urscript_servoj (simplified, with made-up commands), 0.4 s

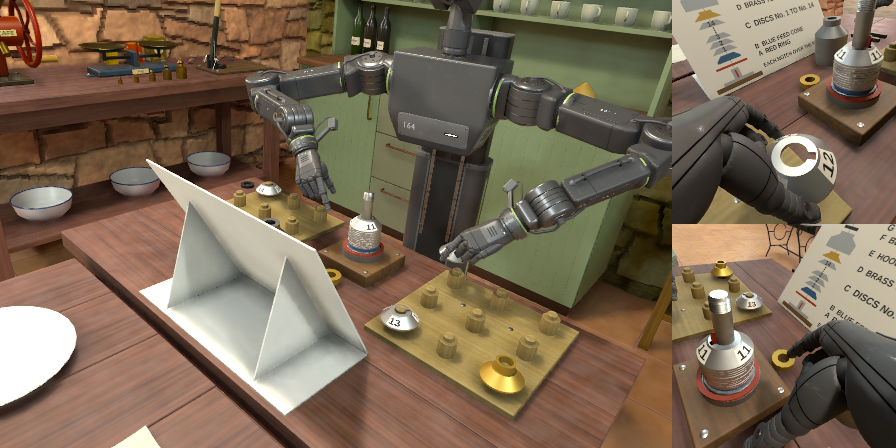R joints 65 59 -74 120 78 -44 43, 457 -90 895, -23 48 -85, 90 43 0, 59, tips 13 -9 104, 12 87 104, 5 36 62, -8 33 55, -18 33 49. L joints 81 77 -102 115 113 -32 -1, 430 211 851, -26 -47 -85, -88 48 0, 45, tips 12 2 105, 12 -76 106, 5 -36 55, -8 -34 50, -18 -33 45. Torso joints 649. Base. Camera 1342 441 1346, -78 -45 -45, -53 84 8
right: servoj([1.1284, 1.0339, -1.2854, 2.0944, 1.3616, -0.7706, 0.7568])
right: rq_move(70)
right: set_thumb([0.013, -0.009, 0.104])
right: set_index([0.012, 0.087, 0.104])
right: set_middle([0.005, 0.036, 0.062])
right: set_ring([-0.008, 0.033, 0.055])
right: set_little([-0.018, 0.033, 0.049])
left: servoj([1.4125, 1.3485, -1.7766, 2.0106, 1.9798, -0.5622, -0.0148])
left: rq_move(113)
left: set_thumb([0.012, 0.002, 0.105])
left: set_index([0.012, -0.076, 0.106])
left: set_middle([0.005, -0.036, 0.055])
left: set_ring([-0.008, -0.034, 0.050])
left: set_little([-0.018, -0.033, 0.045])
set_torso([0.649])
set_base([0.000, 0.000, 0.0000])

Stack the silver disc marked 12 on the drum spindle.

right: servoj([1.0090, 1.3829, -1.2173, 2.0780, 1.9448, -0.7748, 0.0074])
right: rq_move(68)
right: set_index([0.012, 0.087, 0.105])
right: set_ring([-0.008, 0.034, 0.055])
right: set_little([-0.017, 0.033, 0.050])
left: servoj([1.5735, 1.1181, -1.7079, 1.9384, 2.1260, -0.8029, -0.0622])
left: rq_move(160)
left: set_thumb([0.013, -0.011, 0.106])
left: set_index([0.013, -0.064, 0.106])
left: set_middle([0.005, -0.037, 0.054])
left: set_ring([-0.008, -0.034, 0.048])
left: set_little([-0.018, -0.034, 0.043])
set_base([0.000, 0.000, 0.0001])
